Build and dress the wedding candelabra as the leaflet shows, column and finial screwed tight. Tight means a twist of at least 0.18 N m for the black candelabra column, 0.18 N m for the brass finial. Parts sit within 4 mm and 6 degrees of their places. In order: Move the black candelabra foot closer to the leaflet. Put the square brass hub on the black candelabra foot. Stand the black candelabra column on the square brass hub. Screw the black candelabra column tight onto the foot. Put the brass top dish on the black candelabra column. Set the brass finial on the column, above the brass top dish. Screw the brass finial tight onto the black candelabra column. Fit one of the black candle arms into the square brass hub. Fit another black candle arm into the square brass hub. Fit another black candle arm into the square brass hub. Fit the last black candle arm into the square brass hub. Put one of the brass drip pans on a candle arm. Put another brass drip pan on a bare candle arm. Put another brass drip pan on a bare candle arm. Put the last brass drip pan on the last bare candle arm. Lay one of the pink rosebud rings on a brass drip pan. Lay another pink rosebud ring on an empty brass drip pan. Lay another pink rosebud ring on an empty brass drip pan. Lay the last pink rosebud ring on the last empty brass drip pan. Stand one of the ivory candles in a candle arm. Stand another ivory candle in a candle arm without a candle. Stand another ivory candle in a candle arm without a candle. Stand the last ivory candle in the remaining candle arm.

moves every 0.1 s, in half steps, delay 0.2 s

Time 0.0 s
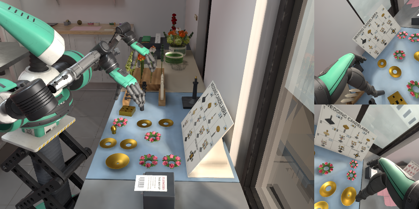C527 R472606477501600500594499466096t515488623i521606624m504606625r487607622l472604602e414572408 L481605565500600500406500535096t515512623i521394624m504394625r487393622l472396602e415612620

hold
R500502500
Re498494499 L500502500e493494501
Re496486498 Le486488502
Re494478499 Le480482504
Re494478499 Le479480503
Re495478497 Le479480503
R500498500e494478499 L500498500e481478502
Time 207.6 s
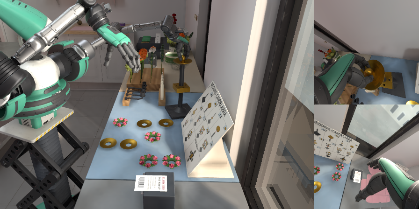C527 R469562454500600500594500466096t515488623i521606624m504606625r487607622l472604602e400552402 L535596582503600503426504433020t520470624i525433625m506437624r490457556l478458551e440567603

L501500498500520500500t492468486i497519493m500512495
L501500498500516500500
L501500498500510500500
Lt491469486
hold
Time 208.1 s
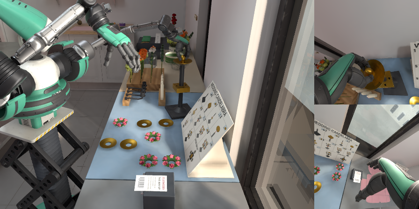C527 R470562454500600500594500466096t515488623i521606624m504606625r487607622l472604602e400552402 L535596583503600502416504446020t521470624i524433625m505437624r490457556l478458551e439569605

Lt489469486
Lt496477492i498514496m501509497
Lt496492498i499505499m500503499
Lt500501500i500499500m500499500
L502500496t499501500i500499500
Lt499502500i500498500m500498500
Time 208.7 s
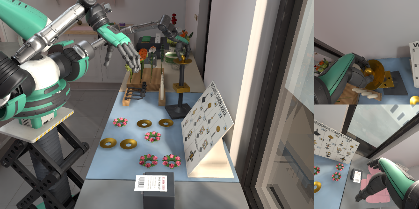C527 R470562454500600500594500466096t515488623i521606624m504606625r487607622l472604602e400552402 L535596583503600502416504447021t522471624i524433626m505437625r490457556l478458551e438570606

Lt499502500i500498500m500498500
Lt499506500i500495500m500494500r500501501l500501501
Lt496508500i500494500m501491500r500500503l501503503
Lt495506500i499497500m502491500r500501504l500501504
Lm501496500r500503504l500501503
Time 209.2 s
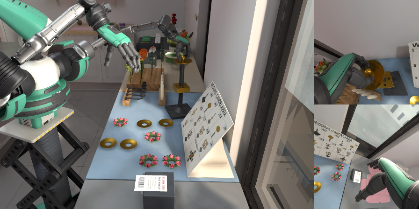C527 R470562454500600500594500466096t515488623i521606624m504606625r487607622l472604602e400552402 L535596582503600502415504447028t521474624i524429626m505433625r490457556l478458551e438570606

Lt497501500m501499500r500502506l500500506
hold
Lr500500504
Lr500500502
hold
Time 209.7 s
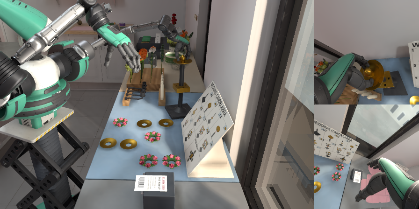C527 R470562454500600500594500466096t515488623i521606624m504606625r487607622l472604602e400552402 L535596582503600502415504447040t516481624i523426626m506425625r490460564l478461558e438570606

L500496500t500499500m500501500r500500501
L500486500t500496500i500503500e496490498
L499470502t500499500i500501499e498484495
L495450506500504500500e498482495
L487440514499510502500i500499500
L464458538496522503500
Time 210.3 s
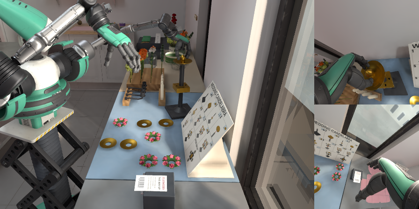C527 R470562454500600500594500466096t515488623i521606624m504606625r487607622l472604602e400552402 L535593582503600502415504447036t515478624i523428625m506426625r490460566l478461559e438568605

L441488565497536505500
L428520578497548505500
L427538576496554507500
L428554565497558510500
L430562552499562511500
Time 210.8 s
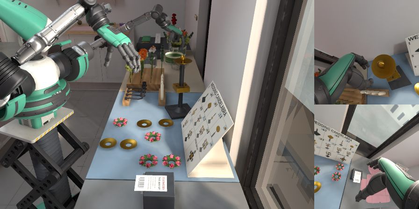C527 R470562454500600500594500466096t515488623i521606624m504606625r487607622l472604602e400552402 L525587593500600500405500469038t515480624i523427625m506426625r490460566l478461559e430576613

L431570544501560512500
L434574539502556510500e451560514
L435580533502550510500
L436586526501540507500
L440590517502524505500
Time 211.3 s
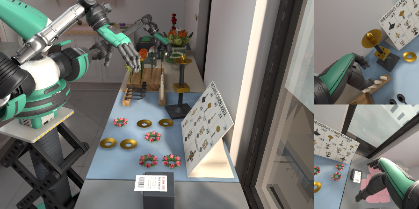C527 R470562454500600500594500466096t515488623i521606624m504606625r487607622l472604602e400552402 L506603607492600501402492521038t515480624i523427625m506426625r490460566l478461559e416596620

L442592509501510503500
L445592502e434566490
L447594499e432564484
L451596491e434556481
L452596488e433548478
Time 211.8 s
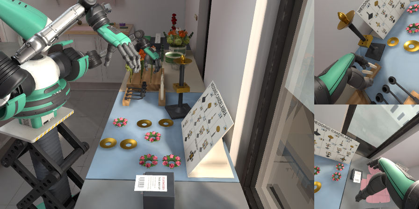C527 R470562454500600500594500466096t515488623i521606624m504606625r487607622l472604602e400552402 L489629611489599504409489539038t515480624i523427625m506426625r490460566l478461559e397616619

L461584485e442538478
L469568485e455526482
L482540491
hold
hold
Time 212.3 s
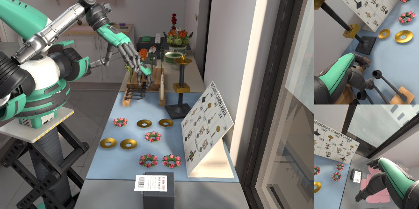C527 R470562454500600500594500466096t515488623i521606624m504606625r487607622l472604602e400552402 L479651607489599504409489540038t515480624i523427625m506426625r490460566l478461559e383624615

hold
hold
hold
L499518497500502500500
L498538495e487496500
L497544496500502500500e483488503
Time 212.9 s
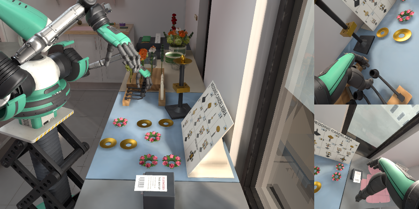C527 R470562454500600500594500466096t515488623i521606624m504606625r487607622l472604602e400552402 L478652607489599504409489540038t515480624i523427625m506426625r490460566l478461559e383624615

L498534499e487488503
L500520500
hold
hold
hold
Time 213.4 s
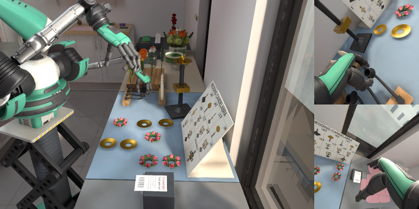C527 R470562454500600500594500466096t515488623i521606624m504606625r487607622l472604602e400552401 L478660607489599504409489541038t515480624i523427625m506426625r490460566l478461559e381622615

Lt500495500i500505500m500505500
Lt500490500m500511500
Li500505500
Lt500497500i500505500m500505500
Lt500502500i500505500
Lt501489497i500505499m500505498r500500499
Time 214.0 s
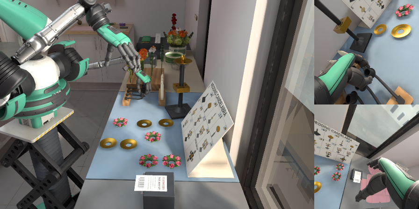C527 R470562454500600500594500466096t515488623i521606624m504606625r487607622l472604602e400552401 L478660607489599504409489541023t515472624i523432625m506435625r490460566l478461559e380622615

Lt502476492i499510496m499511495r500500497l501500498
Lt502475492i499510496m499511495
Lt501479493m499510496r500500497l501499497
Lt501481494i498509498r500500497
Lt501482494m500509497l500500498
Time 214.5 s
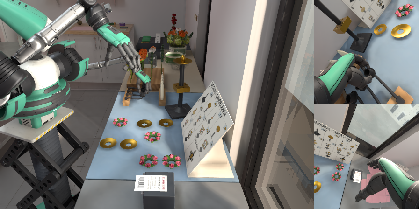C527 R470562454500600500594500466096t515488623i521606624m504606625r487607622l472604602e400552401 L478660607489599504409489541019t516470624i524436625m506437624r490460563l479460557e380623615

Lt501483495i498508498r500500497l500500498
Lt501484495m501508497l500500498
L500490500t500486496i499507498m501507498r500499497l500499498
L498476499t500487496i499506498m500506498r500499497l500499498
L500454500500496500500t500488497m500506498l500499498
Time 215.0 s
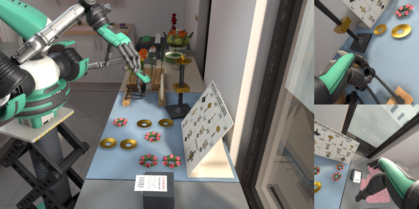C527 R470562454500600500594500466096t515488623i521606624m504606625r487607622l472604602e400552401 L478659607489599504409489541019t516470624i523435625m506437625r490460559l479460554e380622615

L503434499500488500500t500489497r500499498l500499498e512490508
L514424503500472500500i499505499e522488511
L530428508500452500500t500487496i499506498r499499499e531484513
L543434512500440500500t501485496i499507498m500507497r499498499e541476516
L551440514500436500500t501484495i499508498m500508497e552470517
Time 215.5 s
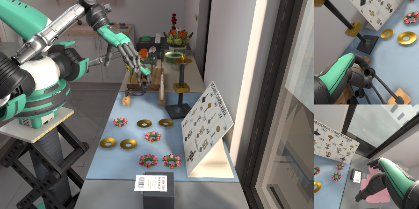C527 R470562454500600500594500466096t515488623i521606624m504606625r487607622l472604602e400552402 L480645607489599502404489527020t515471624i523435625m506437625r490458556l478458551e383620617

L555446516500436500500e556464517
L556448517500436500500e562460515
L556450517501436498500e565452512
L557452515501436498500i499507498e572444508
L560454514500436500500e574442503
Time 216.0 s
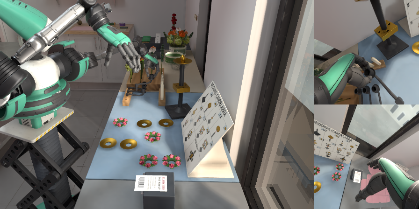C527 R470562454500600500594500466096t515488623i521606624m504606625r487607622l472604602e400552402 L493631611489599496405489472019t515470624i523435625m506437625r490457556l478458551e396612621

L561454517500436500500
L563454517501436498500t501486496
L564460516500436500500
L564462516500436500500i499506498
L565464516500436500500
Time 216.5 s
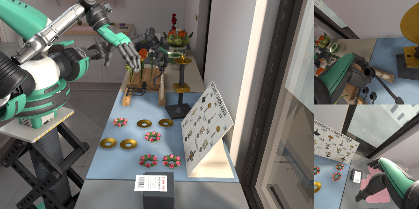C527 R470562454500600500594500466096t515488623i521606624m504606625r487607622l472604602e400552402 L511619616494599490440489421019t515470624i524435625m506437625r490457556l478458551e419592620

L562476515503440499500
L553492510503448499500
L537502507501462498500
Lt501485495i499507498
L503498504500496500500
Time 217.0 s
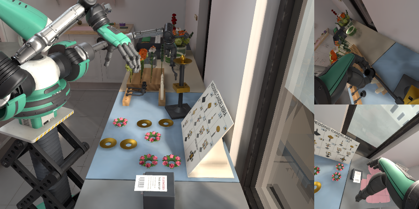C527 R470562454500600500594500466096t515488623i521606624m504606625r487607622l472604602e400552402 L525614620499599490482490402019t515470624i524435625m506437625r490457556l478458551e435578610

hold
L498498499t501484495m499509496
hold
Lt502483495i498508498
hold
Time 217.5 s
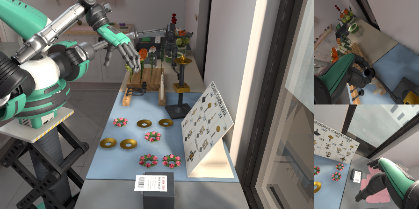C527 R470562454500600500594500466096t515488623i521606624m504606625r487607622l472604602e400552402 L526614620499599490486490401019t515470624i524435625m506437625r490457556l478458551e439577608

Lt502482494m500509496
L499500493500498500500
L502500479502494501500
L502504472502494501500t501483495
L502510477502496501500
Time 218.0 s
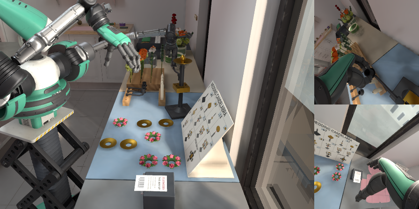C527 R470562454500600500594500466096t515488623i521606624m504606625r487607622l472604602e400552402 L526614618499600490488490401019t516470624i523435625m506437625r490457556l478458551e439576607

L501512489
L500510496
L500506500
L500506500t500484496m500508497e496492500
L500504500e496492500
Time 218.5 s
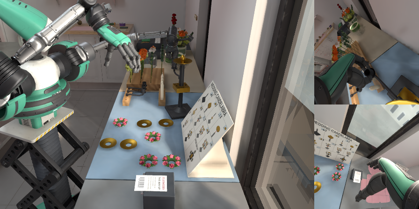C527 R470562454500600500594500466096t515488623i521606624m504606625r487607622l472604602e400552402 L527617615499600491490491401019t515470624i523435625m506437625r490457556l478458551e440577606

L499504497t500485496i499507498e497498501
L499506497t501486496e499508502
L501506498t501487496i499506498m500507497e497504501
L500508500t501488496
L499508497t501489496
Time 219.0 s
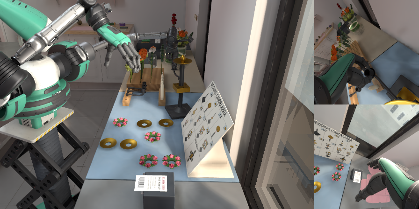C527 R470562454500600500594500466096t515488623i521606624m504606625r487607622l472604602e400552402 L527618615499600491490491401019t515470624i523435625m506437625r490457556l478458551e440576606

L500506496
Lt501485495m500508497
Lt502481494i499508498m500509497
Lt502478493i499509497m500510496
hold
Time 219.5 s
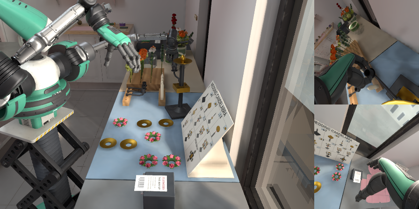C527 R470562454500600500594500466096t515488623i521606624m504606625r487607622l472604602e400552402 L527620614499600491490491401019t515471624i523436625m506437625r490457556l478458551e440577606

Lt501480493i499510497m500511495
Lt501481494
L501502498t501482494i499508498m500510496
L502510496
L500516496t501483495m500509496
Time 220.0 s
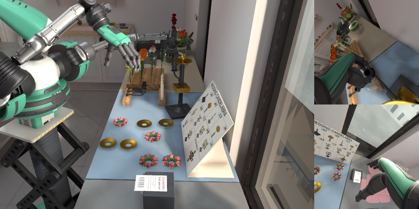C527 R470562454500600500594500466096t515488623i521606624m504606625r487607622l472604602e400552402 L527620614499600491490491401019t515470624i524436625m506437625r490457556l478458551e440577606

L500518496t501484495
L499514497t501485496i499507498
Lm500509497
Lt501486496
hold
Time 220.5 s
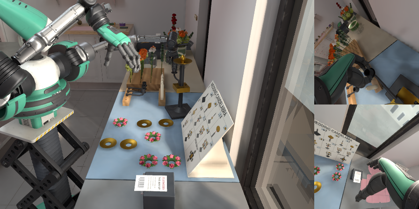C527 R470562454500600500594500466096t515488623i521606624m504606625r487607622l472604602e400552402 L527623614499600491490491401019t515469624i524435625m506436625r490457556l478458551e440577606

Li498508498m500510496
Lt500493498i499504499m500505498
Lt500501500i501500500m500501500
Li500499500m500499500
Lt500502500i500499500m500499500
Lt500502500i500498500m500498500
Lt500503500i500498500m500498500
Lt500508501i500493500m500493500r500502504l501502502
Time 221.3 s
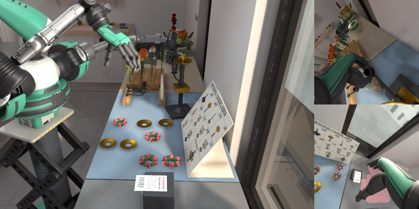C527 R470562454500600500594500466096t515488623i521606624m504606625r487607622l472604602e400552402 L527624614499600491490491401024t515471624i524432626m506433625r490457556l478458551e440578606

Lt500507500i499493499m501493499r500501504l500501503
Lr500502507l501502506
Li499500500m500499500l500500504
Lr500500504
Li500502501r500500502l500500502
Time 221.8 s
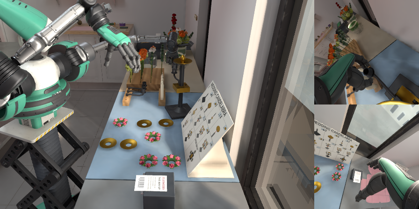C527 R470562454500600500594500466096t515488623i521606624m504606625r487607622l472604602e400552402 L527624614499600491490491401039t514479624i523424625m506425625r490459562l478460556e440578606

Lm500501500r500500502
Lt500501501
Lr500500502l501500501
L500492500r500501501
L500480500l500501501
L504462506501494498500l500501501
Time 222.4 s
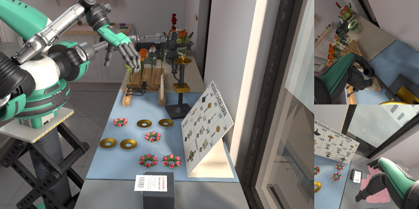C527 R470562454500600500594500466096t515488623i521606624m504606625r487607622l472604602e400552402 L527624614499600491490491401038t514480625i523426626m506427625r490459566l479460559e440578606

L508448520503484499500
L504450542504472500500
L485466566506458501500
L462492577508450502500
L440518573508446502500
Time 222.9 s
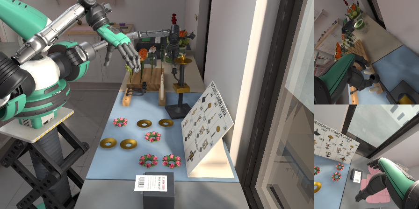C527 R470562454500600500594500466096t515488623i521606624m504606625r487607622l472604602e400552402 L527613622501600494509494401038t514480625i523426626m506427625r490460566l478461560e444574602

L425540561507446504500e471516528
L420552550507446504500
L420556541506448505500
L420562536506448505500
L422564533505446507500
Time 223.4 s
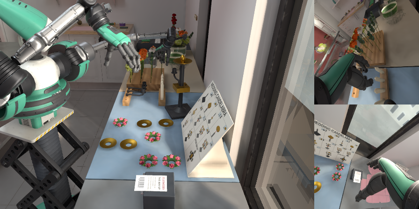C527 R470562454500600500594500466096t515488623i521606624m504606625r487607622l472604602e400552402 L511621637500600500550500413038t514480625i523426626m506427625r490460566l478461560e439577607

L422566531505446507500
L424566527505446507500
L427572527503448508500
L436570522501452507500
L450566516502458505500
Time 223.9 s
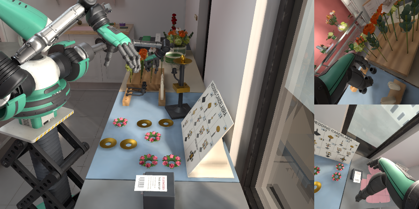C527 R470562454500600500594500466096t515488623i521606624m504606625r487607622l472604602e400552402 L488641645493600504586507450038t514480625i523426626m506427625r490460566l478461560e432583613

L470548507502470505500
L487524503501486503500
hold
hold
hold
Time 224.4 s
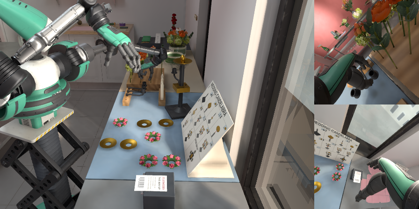C527 R470562454500600500594500466096t515488623i521606624m504606625r487607622l472604602e400552402 L481651648489599503595511471038t514480625i523426626m506427625r490460566l478461560e433586613

hold
hold
L491518500
L484538501
L487544500e496518500
L496538500e506514496
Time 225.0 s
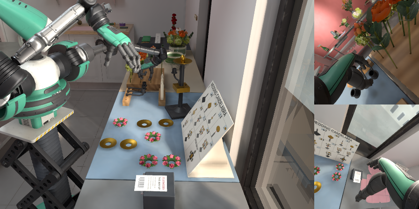C527 R470562454500600500594500466096t515488623i521606624m504606625r487607622l472604602e400552402 L480653647490599503595511471038t514480625i523426626m506427625r490460566l478461560e432587614

L500524500
hold
hold
hold
hold
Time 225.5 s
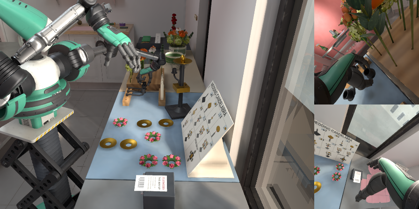C527 R470562454500600500594500466096t515488623i521606624m504606625r487607622l472604602e400552402 L479660648490599503595511470038t514480625i523426626m506427625r490460566l478461560e432589613

hold
Lt501494500i500506500m500505500
Lm500510500
Lt500494500i500506500m500505500
Lt500494500i500506500m500505500
Lt500496499i500503499
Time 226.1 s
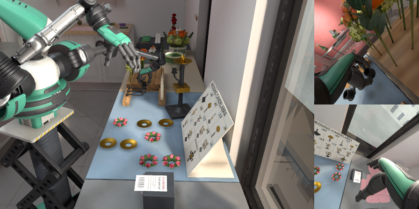C527 R470562454500600500594500466096t515488623i521606624m504606625r487607622l472604602e400552402 L479660648490599503595511470026t515474625i523432626m506434625r490460566l478461560e432589613

Lt501486496i499508498m500507498r500499498l501500498
Lt501485495i499508497m500507497r500500497
Lm500507497l501499497
Lt501489497m500506498r500500497
Lt501488497r500500497l501500497
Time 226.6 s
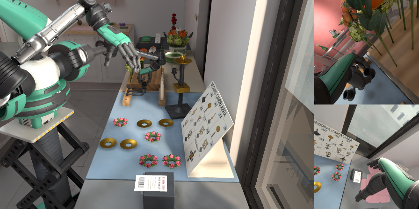C527 R470562454500600500594500466096t515488623i521606624m504606625r487607622l472604602e400552402 L479660648490599503595511470019t515470624i524435625m506436625r490460563l479461557e432589613

Lt501487496l500500498
Lr500500497l500500498
Lt501488496l500500498
L500488500
L500472500t501489497i499506498r500499497l500499498
L503460499498500499500
L508460497497502496500
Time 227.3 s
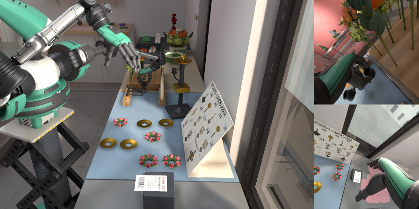C527 R470562454500600500594500466096t515488623i521606624m504606625r487607622l472604602e400552402 L479658648490599503595511470019t515470624i524435625m506436625r490460559l479460553e431589614

L513462497496504494500t501488496i499507498m500506497r500499499l500499499
L515462496496506494500t502485496i499508498m500507497
L516462499496506494500t502481494i499510498m500509496r500499499l500499499
L532448493495514484500t502479493i498511497m499510496r500499499
L555428487489524472500t502480493r499498499
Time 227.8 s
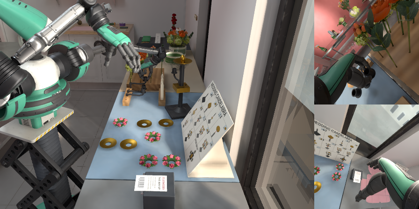C527 R470562454500600500594500466096t515488623i521606624m504606625r487607622l472604602e400552402 L481649647493600501594506468019t515470624i524435625m506437625r490459557l478459552e430588615

L565416481485534466500t502481494
L565412481486538464500t502482494
L559408480490542466500m500509496
L555404478494544466500t501483495i499510497
L549402477497548465500t501484496m501508497
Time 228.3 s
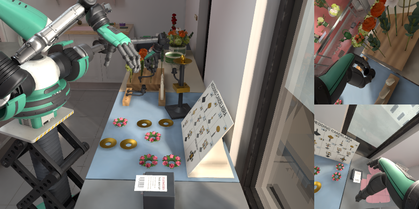C527 R470562454500600500594500466096t515488623i521606624m504606625r487607622l472604602e400552402 L497629643518598488581478445018t515470624i523435625m505437625r490457556l478458551e427585616

L544400475501552467500i499509498
L535400470506556470500t501485495m500507497
L530404466511558472500t501486496i499508498
L523414462517558475500t501488496i499506498m499506497
L518422460520560477500t501490497m500505498
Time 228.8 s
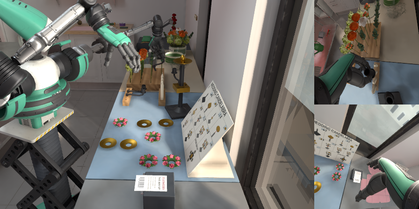C527 R470562454500600500594500466096t515488623i521606624m504606625r487607622l472604602e400552402 L510604635536590475539461416019t515470624i524435626m506437625r489457556l478458551e425585617

L510434456523560480500
L505446453528558485500t501488497i499507498
L500462449529558490500t501486496m500506498
L499472444530558493500t501485496i499508498
L496488440531558495500m500507497
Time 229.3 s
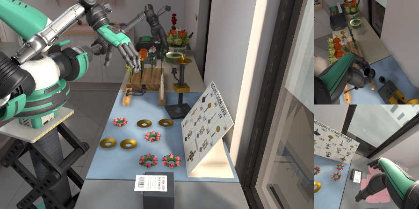C527 R470562454500600500594500466096t515488623i521606624m504606625r487607622l472604602e400552402 L513586624537589473484478404019t515470624i524436625m506437625r489457556l478458551e422588619

L495500437533558496500t501486496
L491518433531558500500e480522508
L488528429532558502500t501488497i499507498m500506498e476520508
L483542425531558504500e474524507
L479552421529560505500e475528506
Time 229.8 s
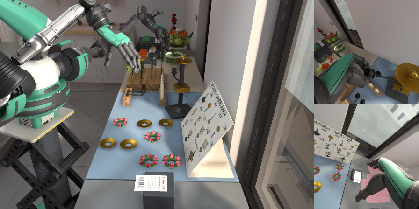C527 R470562454500600500594500466096t515488623i521606624m504606625r487607622l472604602e400552402 L512585610529594482440503420019t515470624i524435625m506437625r489457556l478458551e419592620

L473560418525560508500t501488497e479530503
L470566416524558510500t501489497
L464570414521556508500i498506499m500505498
L461572416518552509500
L461564425512546508500t501490497
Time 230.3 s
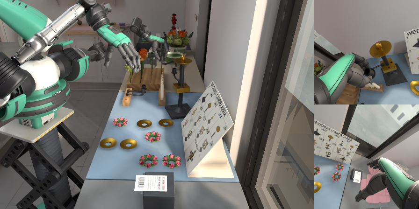C527 R470562454500600500594500466096t515488623i521606624m504606625r487607622l472604602e400552402 L506599590517598495408514464019t515470624i524436625m506437625r489457556l478458551e412599621

L464552438508540506500i499506498e479520501
L475532461505526504500t501491498e489516499
L488512483i500505498m500504498
Lt501491498
Lt501492498i499504499
